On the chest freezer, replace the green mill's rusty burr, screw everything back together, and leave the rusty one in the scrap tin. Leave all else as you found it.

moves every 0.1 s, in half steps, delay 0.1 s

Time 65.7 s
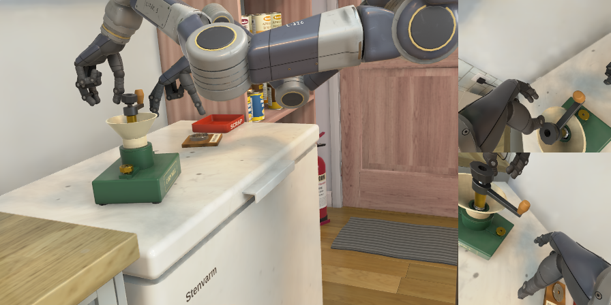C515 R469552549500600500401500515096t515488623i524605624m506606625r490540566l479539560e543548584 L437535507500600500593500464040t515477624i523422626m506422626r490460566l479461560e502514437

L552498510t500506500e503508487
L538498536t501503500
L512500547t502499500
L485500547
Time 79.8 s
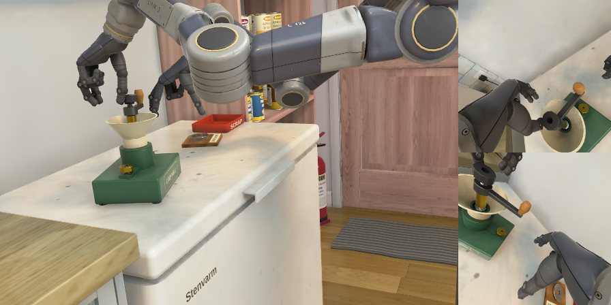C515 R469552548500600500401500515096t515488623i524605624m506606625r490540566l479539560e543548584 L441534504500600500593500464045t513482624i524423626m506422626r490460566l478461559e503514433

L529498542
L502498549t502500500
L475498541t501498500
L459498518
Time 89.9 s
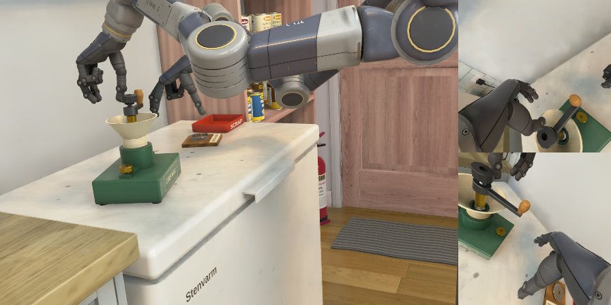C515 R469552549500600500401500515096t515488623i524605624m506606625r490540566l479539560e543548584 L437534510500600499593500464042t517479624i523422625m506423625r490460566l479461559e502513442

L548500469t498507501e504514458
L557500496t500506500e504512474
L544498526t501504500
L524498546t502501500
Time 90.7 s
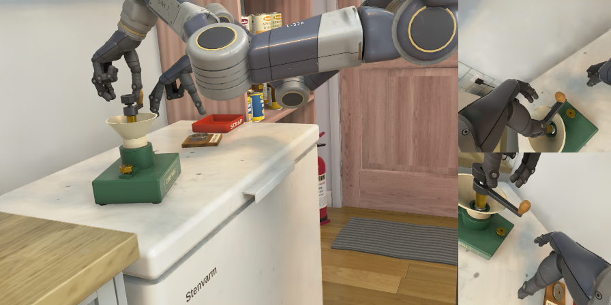C515 R469552549500600500401500515096t515488623i524605624m506606625r490540566l479539560e543548584 L443534515500600499593499464048t516485625i523422625m506423625r490460566l479461559e502514441

L468498463
L490500445t496500500
L520500448t496504500
L546500462t498507501e504516451
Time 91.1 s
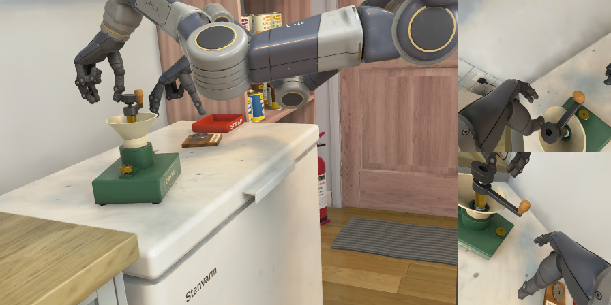C515 R469552549500600500401500515096t515488623i524605624m506606625r490540566l479539560e543548584 L437534507500600499593500464042t514479624i523422625m506423625r490460566l479461559e502514439

L560500491t500506501
L562502515
L539500517t501500500
L514500507
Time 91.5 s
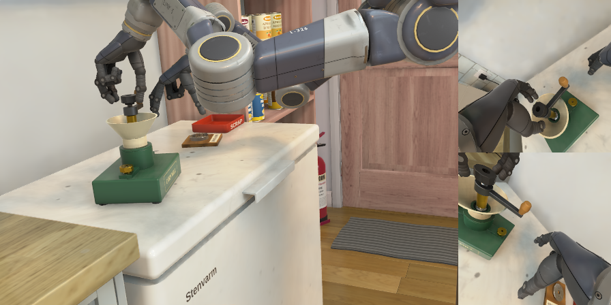C515 R469552548500600500401500515096t515488623i524605624m506606625r490540566l479539560e543548584 L449534506500600500593500464049t513486625i523422625m506423625r490460566l479461559e503517432

Lt501498500
Lt501499500
L501498498500504500500t501497500i500503500m500503500
L502498500500534500500t501495500i500504500m500504500
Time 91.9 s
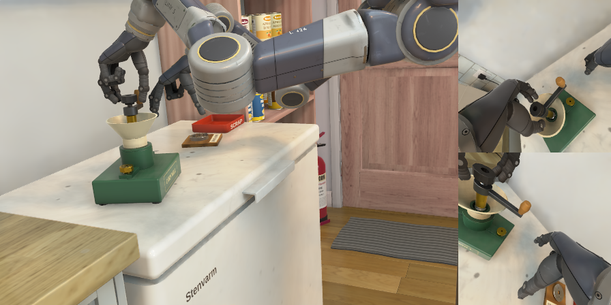C515 R469552548500600500401500515096t515488623i524605624m506606625r490540566l479539560e543548584 L450534507500600500593500464047t514484624i523422625m506423625r490460566l479461559e503517433

L502502500500568500500m500504500
L501502496500584500500t500496500i500504500m500504500
L501498498502582500500t500496500i500504500m500504500e500502500
L502498500502554500500t500496500m500504500
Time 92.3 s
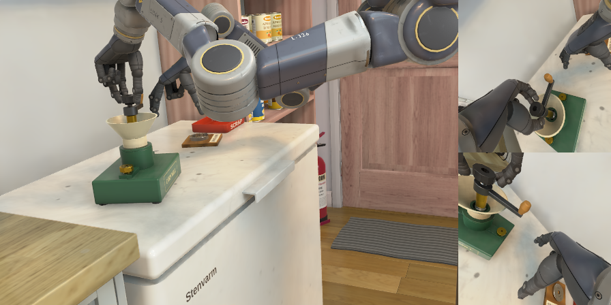C515 R469552548500600500401500515096t515488623i524605624m506606625r490540566l479539560e543548584 L450534507500600499564499423036t515479624i523427625m506428625r490460566l479461559e504520430

Lt500496500i500504500m500504500
Lt500496500m500504500
L504498499500496502500t500501500i500503501m500504501
L501500498500462500500i500503500m500499500
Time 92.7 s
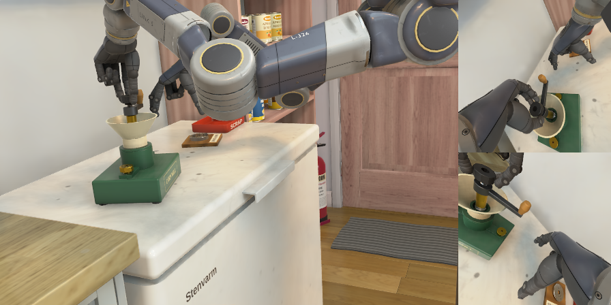C515 R469552548500600500401500515096t515488623i524605624m506606625r490540566l479539560e543548584 L450534507500600500551500414029t515476625i523432625m506432625r490460566l479461559e504519431

L501500498500420498500i500504500m500499500
L502500500498398500500i500506500
L504498501499394502500t500493499i500503499m500504499e492470533
L504498499500392502500t501486497i499506498m500508498r500500497l500500498
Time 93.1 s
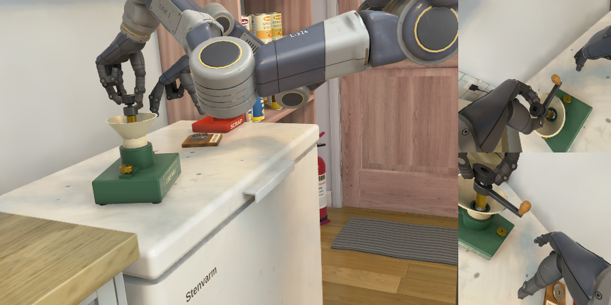C515 R469552548500600500401500515096t515488623i524605624m506606625r490540566l479539560e543548584 L450534507501600499591499458030t515477625i524434626m506432625r490460566l479461559e503519431

L501498498500394500500t502480495i498509497m500511497
L502498500500428500500m499510496r500500497l501500497
L504498499500472502500t501481495i499510497m499511496r500500497l501499497
L503498497i499510497
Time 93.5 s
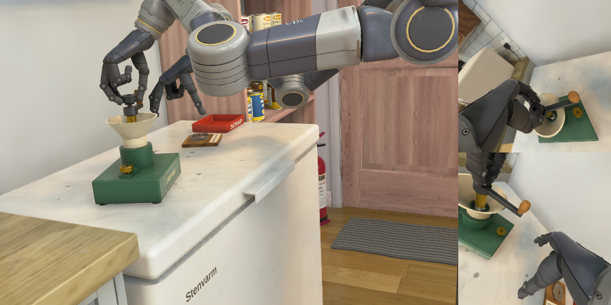C515 R469552549500600500401500515096t515488623i524605624m506606625r490540566l479539560e543548584 L449534507500600500598500519024t516473624i523435625m506434625r490460563l479461557e502513443

Lr500500497l500500498
Lt500484496i499508498m500509497l500500498
Lt500493498i499503499m500504499r500500499l500500499
Lt500501500i500499500m500499500r500500502l500500501
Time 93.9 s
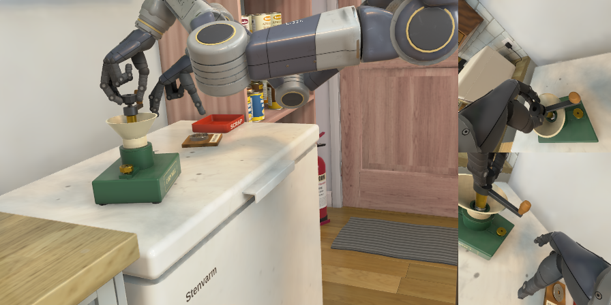C515 R469552549500600500401500515096t515488623i524605624m506606625r490540566l479539560e543548584 L449534507499600500598501520024t516473624i524435625m506434625r491460560l479460554e502513444

Lt500502500i500498500m500498500r500500502
Lt500503500i500497500m500497500
Lt500504500i500496500m500496500
Lt499509500i500490500m500491500r500500502l500500502
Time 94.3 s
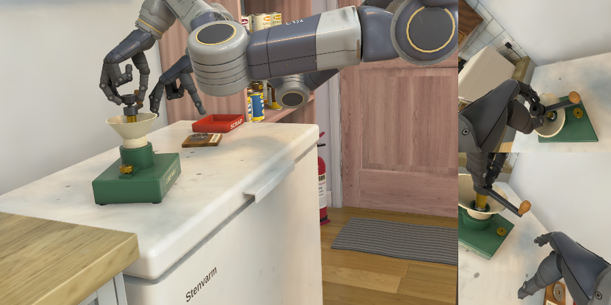C515 R469552548500600500401500515096t515488623i524605624m506606625r490540566l479539560e543548584 L450534507500600500598500519030t516476624i524432625m506430626r491460561l479460555e502513444

Lt499507500
hold
Lr499500502l500500502
hold
Lr500500502
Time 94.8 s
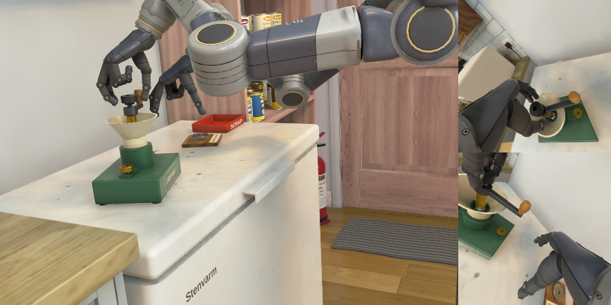C515 R469552548500600500401500515096t515488623i524605624m506606625r490540566l479539560e543548584 L450534507500600500598500519047t515484624i524422625m506422626r490460564l478461558e502513444

Ll501500501
Lr500500501
hold
L483502513500508500500i499500500
L458506529500518498500
L448504521500522498500
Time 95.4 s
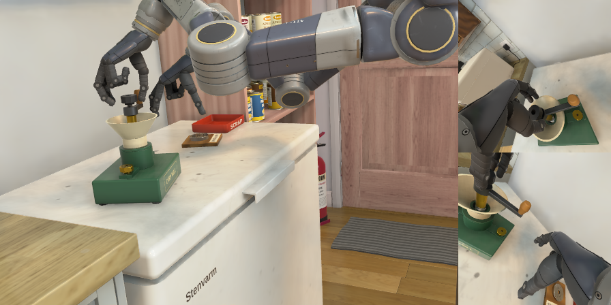C515 R469552548500600500401500515096t515488623i524605624m506606625r490540566l479539560e543548584 L446535509500600500599500515047t515484624i524422625m506422626r490460566l479461559e502513445

L449500501500522502500e500492500
L463498474500522502500e500500473
L484498452502524501500t498499500e496506451
L513500451502524500500t496501500e499516440
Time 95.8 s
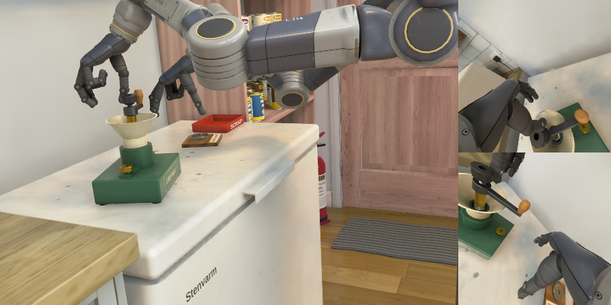C515 R469552549500600500401500515096t515488623i524605624m506606625r490540566l479539560e543548584 L437535509500600500600500498044t519481624i523422625m506422626r490460566l479461559e502511446

L540502461500524500500t494506500
L556502492500524500500t497508501
L555498521500524500500t499506501
L534498545500522500500t501501500
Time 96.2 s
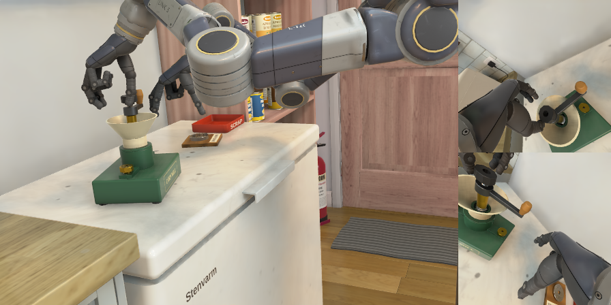C515 R469552548500600500401500515096t515488623i524605624m506606625r490540566l479539560e543548584 L444535503500600500598500480048t513485624i523422625m506422626r490460566l479461559e503515434

L508498556500522500500t502499500
L481498546500520500500
L462498528500514500500t501498500
L456498499500508500500
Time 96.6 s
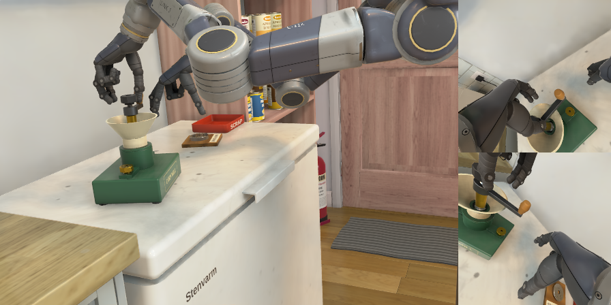C515 R469552549500600500401500515096t515488623i524605624m506606625r490540566l479539560e543548584 L445535513501600500594499466049t516486625i523422625m506422626r490460566l479461559e502515440

L460498471t499498500
L479500450t497499499
L505500439e502510450
L533502451t494507500e504516450
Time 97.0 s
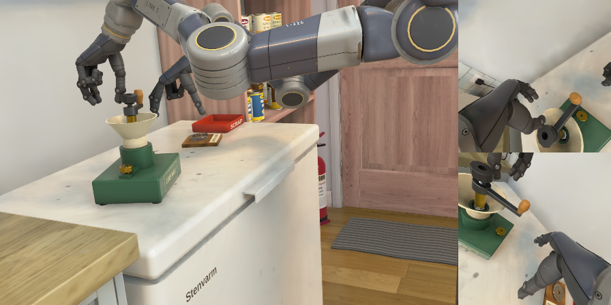C515 R469552549500600500401500515096t515488623i524605624m506606625r490540566l479539560e543548584 L437534509501600500593499463038t517475624i523422625m506422626r490460566l479461559e502514441

L554500476t498510501e505516462
L552498510t499507501
L538498536t501503500
L510500549t502499500
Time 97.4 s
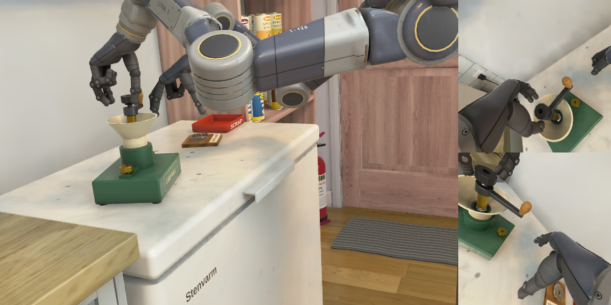C515 R469552548500600500401500515096t515488623i524605624m506606625r490540566l479539560e543548584 L447535506500600500593500463049t513486624i523422625m506422626r490460566l479461559e503516432

L485500547500500500500
L463498526
L453498501t500498500
L459498475t499498500
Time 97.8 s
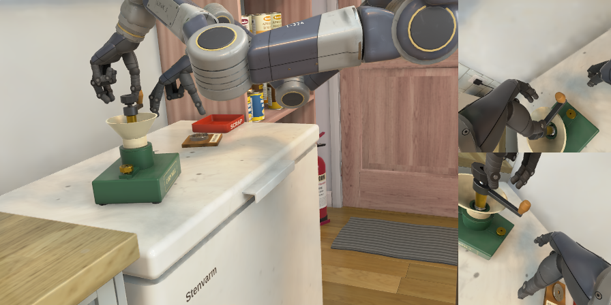C515 R469552549500600500401500515096t515488623i524605624m506606625r490540566l479539560e543548584 L442535515501600500593499463048t517485624i523422625m506422626r490460566l479461559e502514441

L476498452
L502498444t497502500
L530500447t496505500e503514448
L549500475t499508501
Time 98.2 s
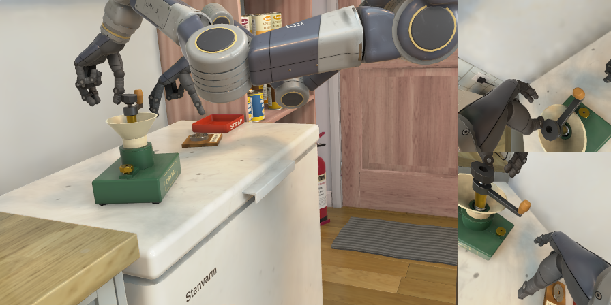C515 R469552549500600500401500515096t515488623i524605624m506606625r490540566l479539560e543548584 L438534506501600500593499463042t514479624i523422625m506422626r490460566l479461559e502514438

L555500505t500506501
L539498532t501502500
L516500548
L489500546t501499500
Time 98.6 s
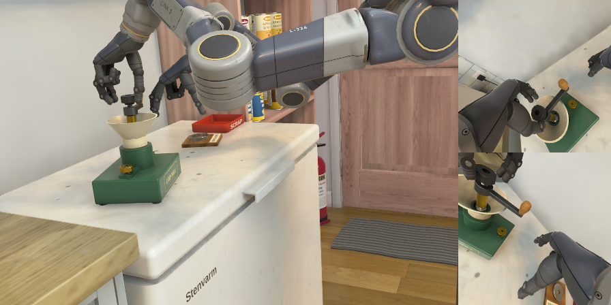C515 R469552548500600500401500515096t515488623i524605624m506606625r490540566l479539560e543548584 L447534509500600500593500463049t514486625i523422625m506422626r490460566l479461559e503517434

L465498532t501498500
L456496505t500497500
L455498478
L473498457t498498500e500496477
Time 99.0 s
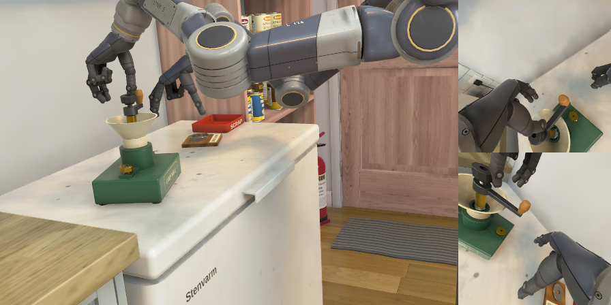C515 R469552549500600500401500515096t515488623i524605624m506606625r490540566l479539560e543548584 L440534514501600500593499463046t518483625i523422625m506422626r490460566l479461559e502514442

L496498443t496501500
L526500448t495505500
L549500467t497507500
L553498499t499506500
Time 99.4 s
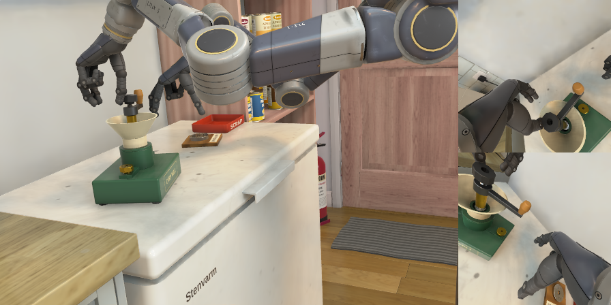C515 R469552548500600500401500515096t515488623i524605624m506606625r490540566l479539560e543548584 L440534505500600500593500463044t513481624i523422625m506422626r490460566l479461559e502514435

L544498528t501503500
L520500547t502500500
L494500549
L469498533
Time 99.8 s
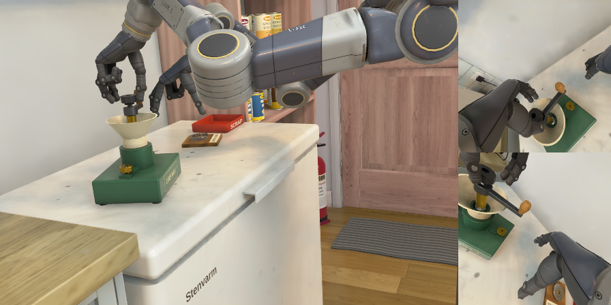C515 R469552548500600500401500515096t515488623i524605624m506606625r490540566l479539560e543548584 L447534510500600500593500463049t514486624i523422625m506422626r490460566l479461559e503516436

L453498512
L457498484t499498500e498486509
L469498458e500496482
L492498444e500504461
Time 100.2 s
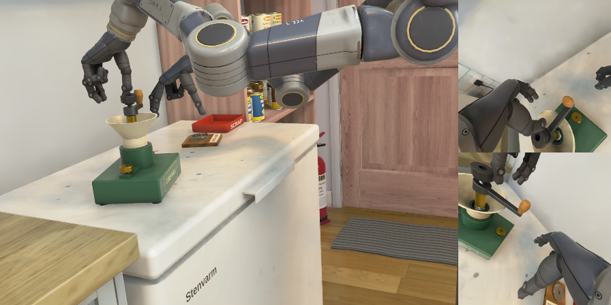C515 R469552549500600500401500515096t515488623i524605624m506606625r490540566l479539560e543548584 L438534513501600500593499463044t518481624i523422625m506422626r490460566l479461559e502513442

L521500445t496504501
L545500466t498506501
L554498495t500506501
L545498524t500504500
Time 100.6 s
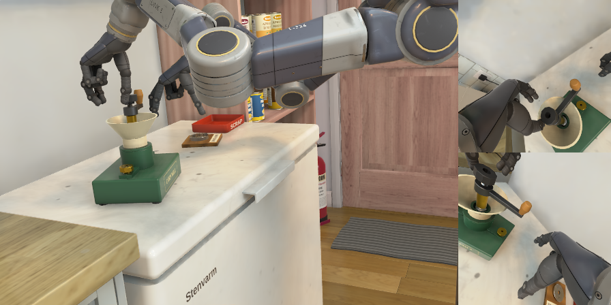C515 R469552548500600500401500515096t515488623i524605624m506606625r490540566l479539560e543548584 L443534504500600500593500463046t513483625i523422625m506422626r490460566l479461559e503515433

L526498545t501501500
L498500548t502499499
L472498538
L458498515t501498500
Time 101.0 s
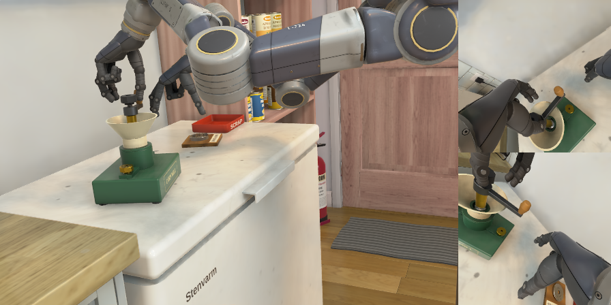C515 R469552549500600500401500515096t515488623i524605624m506606625r490540566l479539560e543548584 L446534513501600500593499463049t516486625i523422625m506422626r490460566l479461559e502515438

L454498489t499497500
L466498463
L488498445t496500500e501506463
L518500448t496503500e502508450
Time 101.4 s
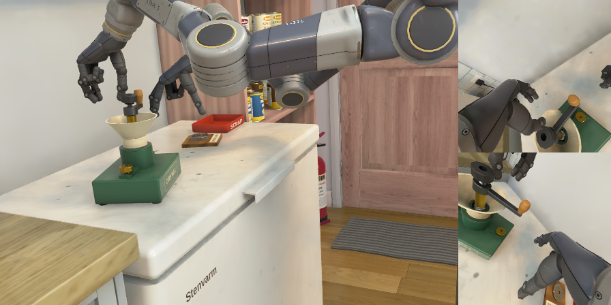C515 R469552549500600500401500515096t515488623i524605624m506606625r490540566l479539560e543548584 L437533511501600500593499463042t517479624i523422625m506422626r490460566l479461559e502513442

L544500462t497506500e504514451
L557500490e505518470
L561502514t501503500
L541500516t502501500
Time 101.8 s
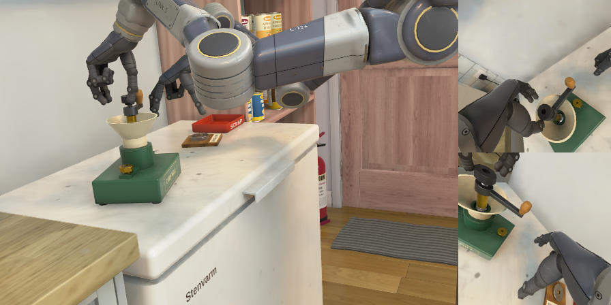C515 R469552548500600500401500515096t515488623i524605624m506606625r490540566l479539560e543548584 L446534505500600500593500463047t513484624i523422625m506422626r490460566l479461559e503516432

L516500506t502500500
hold
hold
L501500498500536500500t500498500i500502500m500503500
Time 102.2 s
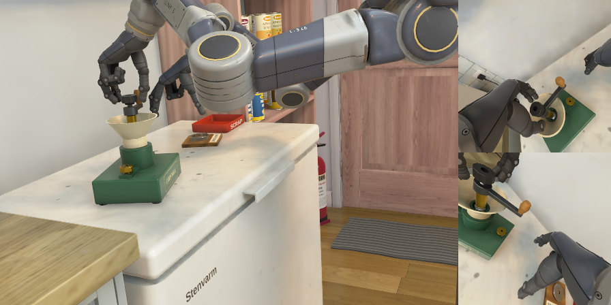C515 R469552548500600500401500515096t515488623i524605624m506606625r490540566l479539560e543548584 L450534507500600500593500463048t515485624i523422625m506422626r490460566l479461559e503517432

L502500500500574500500t500495500i500505500m500506500
L501500498500586500500
L501498498502580500500t500496500i500505500m500506500
L501498498502550501500t500496500i500505500m500506500
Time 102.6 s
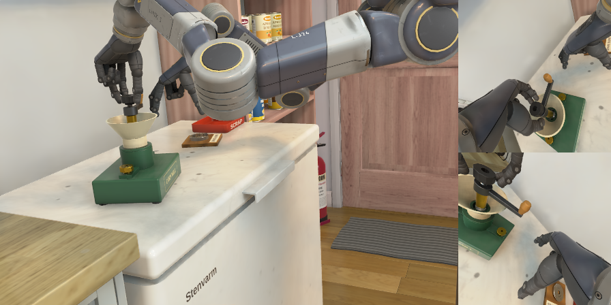C515 R469552548500600500401500515096t515488623i524605624m506606625r490540566l479539560e543548584 L450534507501600499563499422038t515480624i523427625m506428626r490460566l479461559e504519430

L502498500500518502500i500505500m500506500
Lt500496500i500505500m500506500
L504498499500494500500t500496500i500505500m500506499
L504500499500456500500t500496500i500505500m500501499e500494492
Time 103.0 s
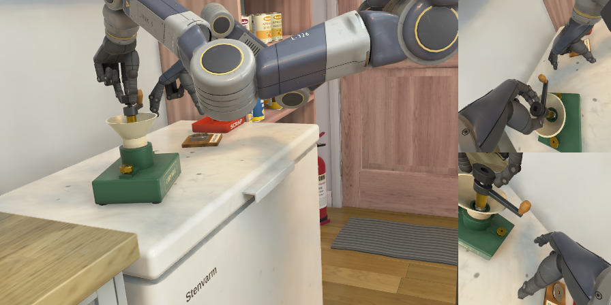C515 R469552548500600500401500515096t515488623i524605624m506606625r490540566l479539560e543548584 L449534507500600500551500414029t515477624i523433625m506434626r490460566l479461559e504520431

L504500499500418498500t501497500i500502500m500503499
L504500499500398500500t501490498i500504499m500506498r500500498l500500499
L504500499498392500500t502483495i499508497m500511496r500500497l500500497
L504500499498392500500t502481495i499510497m500512496e491468556
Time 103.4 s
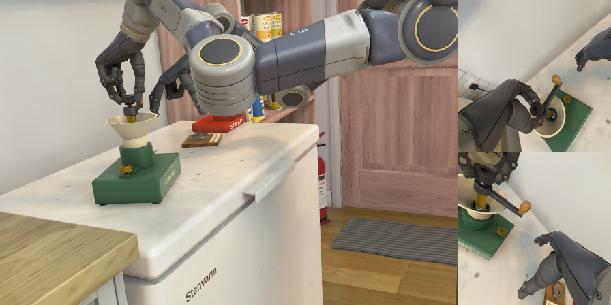C515 R469552548500600500401500515096t515488623i524605624m506606625r490540566l479539560e543548584 L449534507501600500587499450027t515475624i524433626m506434626r490460566l479461559e503518430

L502498501499396502500t502481495i498512497m500513496r500500497l501500497
L502498501499432502500r500500497
L504498499l501499498
L504498499500496500500r500500497l500500498
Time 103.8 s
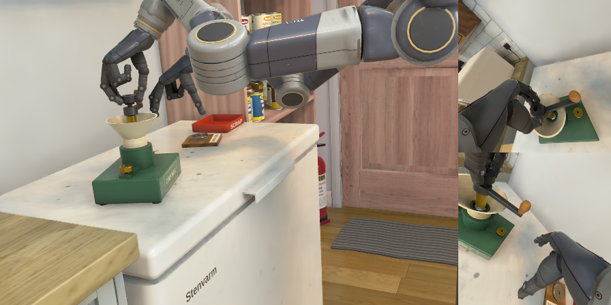C515 R469552549500600500401500515096t515488623i524605624m506606625r490540566l479539560e543548584 L449534507500600500598500518025t515475624i524435626m506435626r490460561l479460555e502512442

hold
L504498501500498500500i499510497r500499497l500500498
L504498501500486500500t502482495i499509497m499510496l500499498
L504496499500472500500t502483496
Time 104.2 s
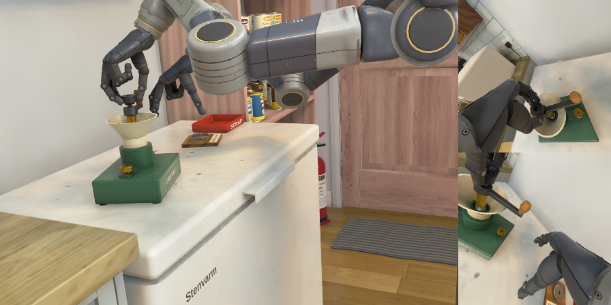C515 R469552548500600500401500515096t515488623i524605624m506606625r490540566l479539560e543548584 L449534506500600500598500521025t515475624i524435626m506436626r490460558l479460553e502512443

L504494501500468500500t502484496r500499499l500499499
L504492501500472500500t501485496m500509496l500499499
L504494501500484500500r499499499
L502496500500494500500t501487497i499507498m500507497r499499499
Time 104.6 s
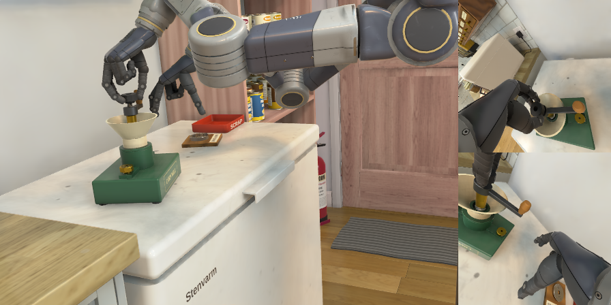C515 R469552549500600500401500515096t515488623i524605624m506606625r490540566l479539560e543548584 L450533507500600500591500541025t515475624i524435625m506436626r490459557l478459551e502510449

Lt501489498i499505499m500506498
Lr500499499
hold
hold
L507480494
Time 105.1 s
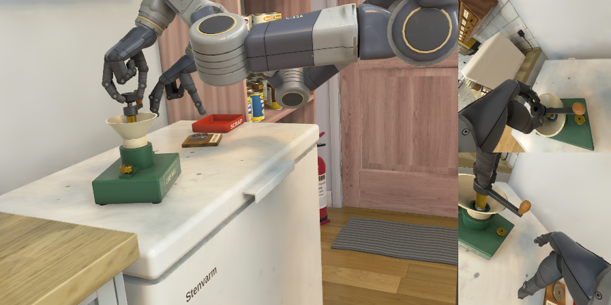C515 R469552549500600500401500515096t515488623i524605624m506606625r490540566l479539560e543548584 L450533507500600500591500542026t516476624i524435625m506436626r490458556l478458551e503510450

L514464490500502500500e497480495
L521472486500510500500e499488478
L531492482500520500500e497504462
L543508473500530500500
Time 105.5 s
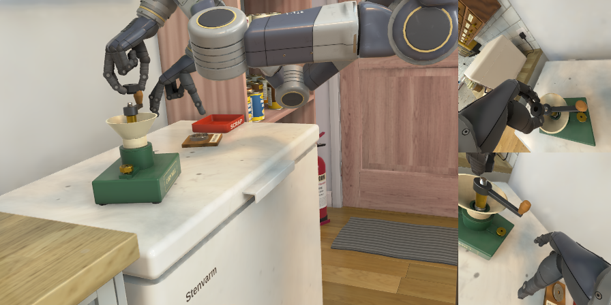C515 R469552549500600500401500515096t515488623i524605624m506606625r490540566l479539560e543548584 L451529506500600500591500541026t516476625i524435626m506436626r490457556l478458551e502508448

L553516464500536500500
L559520463500536500500t499488497
L558524467500536500500t500487497i499506498e511528427
L556532476500538500500t500485496i499507498m500507497e515516426
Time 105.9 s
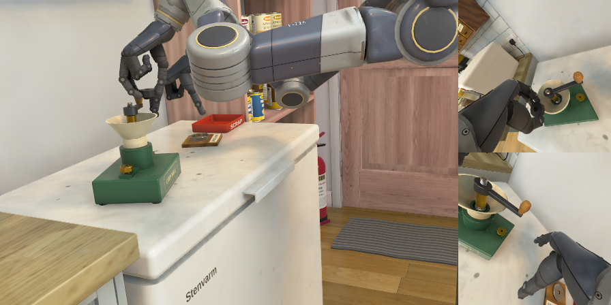C515 R469552548500600500401500515096t515488623i524605624m506606625r490540566l479539560e543548584 L462532499500600500599500515026t516476624i524435626m506436626r490457556l478458551e503515433

L551538483500538498500e517524436
L543542489500538498500e518534450
L532544496500538498500
L528548503500536500500
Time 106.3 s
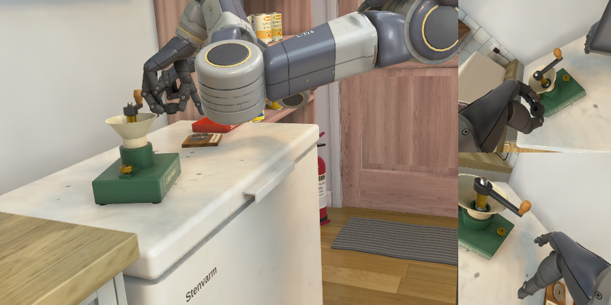C515 R469552548500600500401500515096t515488623i524605624m506606625r490540566l479539560e543548584 L473540494500600500599500486025t515475624i524435625m506436626r490457556l478458551e506520419

L525552508500536500500
L522558513500538500500
L520564516502538500500e528558487
L519566518502536500500e528556489
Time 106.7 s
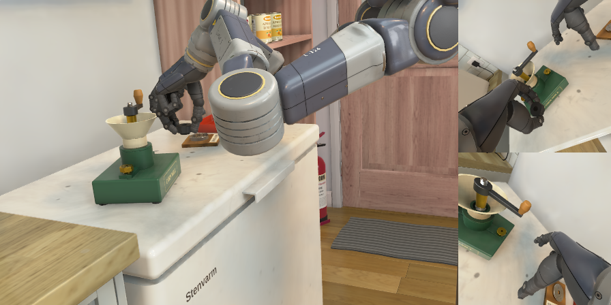C515 R469552548500600500401500515096t515488623i524605624m506606625r490540566l479539560e543548584 L478552496500600499591500458025t515475624i524435625m506436626r490457556l478458551e511530413

L519566518500536500500e526542487
L519564518500536500500
L517562516500536500500
L514558513500528500500
